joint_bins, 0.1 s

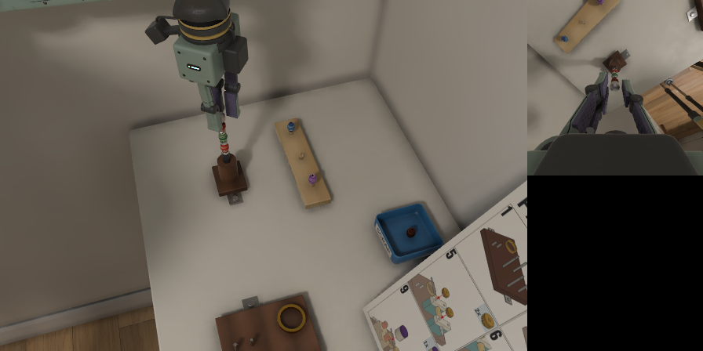R joints -55 115 78 99 63 96 -160, 700 -1 972, 0 0 -100, -93 -37 0, 22. Torso joints 583. Camera 401 -405 1495, 40 43 -81, 70 -72 -4

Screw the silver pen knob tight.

128 128 128 128 128 128 128 26 128
